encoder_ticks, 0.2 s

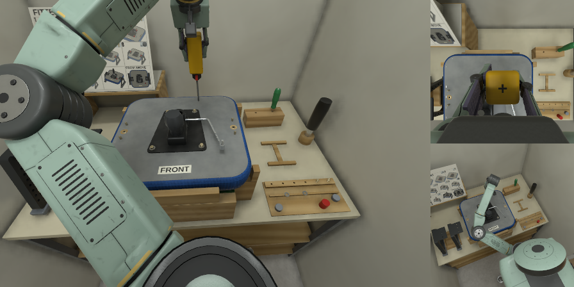R joints -50 114 62 86 84 99 139, 796 16 1135, 43 0 -90, -1 -100 0, 41. Torso joints 600. Base. Head -4 47. Camera 236 -5 1329, 68 -5 -73, -7 -100 0
1478,3346,2756,3022,2999,3173,3630,41,600,0,0,2048,2003,2582

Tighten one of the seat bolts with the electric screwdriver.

1443,3336,2744,3046,2992,3176,3639,32,600,0,0,2048,2002,2582
